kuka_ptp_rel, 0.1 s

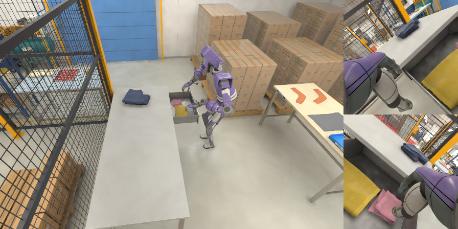R joints 18 71 -37 138 3 -55 67, 367 -221 857, 16 2 -99, 98 14 16, 38, tips 15 22 124, 21 73 125, 4 75 125, -12 74 122. L joints 19 66 -31 136 11 -48 52, 393 196 873, 22 -7 -97, -93 29 -23, 70, tips 14 -5 124, 21 -89 125, 4 -89 125, -13 -90 122. Torso joints 457. Base. Camera 806 1741 2262, -9 -73 -68, -99 12 1

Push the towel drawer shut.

R: PTP_REL {A1 -1.21, A2 2.24, A3 0.78, A4 -0.26, A5 -0.04, A6 2.20, A7 1.49}
R: GRIP(36.3)
R: SET_middle({middle_x -1.0, middle_y 2.5, middle_z 0.0})
L: PTP_REL {A1 -1.72, A2 2.34, A3 1.36, A4 -0.28, A5 -0.11, A6 2.87, A7 1.07}
